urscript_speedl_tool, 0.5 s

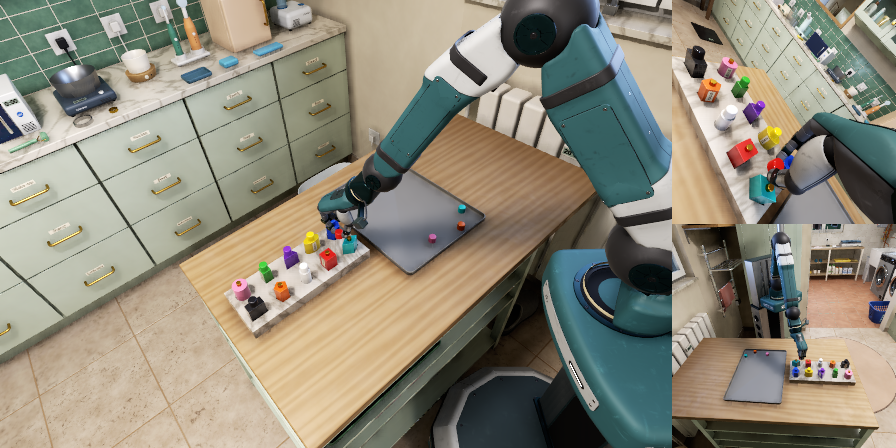R -56 677 635, 2 100 3, -86 0 50, 7, tips 15 30 124, 16 59 125, 7 45 63. Base. Camera 1550, -6 72 70, 100 9 0

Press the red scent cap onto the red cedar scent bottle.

speedl(in_tool([0.063, 0.014, 0.015, -0.01, 0.00, -0.11]), a=5)
rq_move(255)
set_thumb([0.000, 0.000, 0.000])
set_index([0.000, 0.000, 0.000])
set_middle([0.000, 0.000, 0.000])
set_base([0.000, 0.000, 0.000])
